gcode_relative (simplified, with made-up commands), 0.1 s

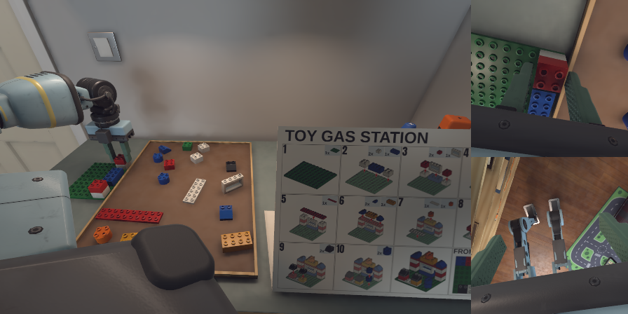R 339 -135 178, 0 0 -100, 0 -100 0, 110. L 221 732 45, -1 0 -100, 76 -65 -1, 39. Base. Head 53 34. Camera 182 70 425, 50 66 -57, 80 -60 0

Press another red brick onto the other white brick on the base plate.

T2 G91 G1 X0.0 Y0.0 Z0.0 A0.0 B0.0 C0.0 S41.0
